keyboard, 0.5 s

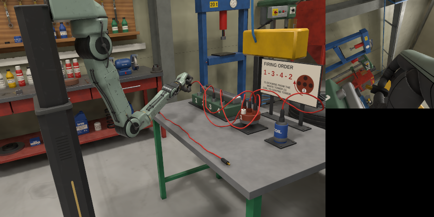R 150 390 1562, 68 50 54, 3 -75 66, 4, tips 22 38 129, 25 67 131, 8 54 75, -14 52 67. Base. Camera 575, -3 32 95, 100 8 0

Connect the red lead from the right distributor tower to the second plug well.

> d48 f1 w22 k12 e1 l16 x4 thumb -1 -5 3 index -1 5 4 middle 0 0 1
